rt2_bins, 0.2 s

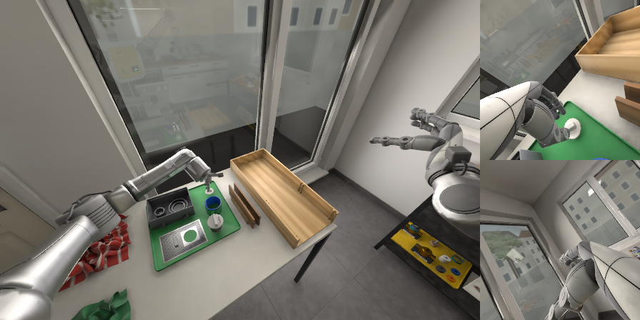R 525 -396 513, 94 29 -17, 34 -87 37, 104, tips 9 -10 133, 25 112 135, 7 113 135, -11 113 131. L 738 161 64, 0 0 -100, -99 -15 0, 26, tips 15 -30 134, 25 -72 135, 6 -72 135, -11 -43 71. Base. Camera 141 -1 721, 77 0 -64, 0 -100 0

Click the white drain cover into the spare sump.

0 128 128 128 128 128 128 0 128 128 128 128 128 128 128 128 128 128 128 128 128 128 115 128 127 126 215 128 126 128 128 130 128 128 130 128 128 128 128 128 128 128
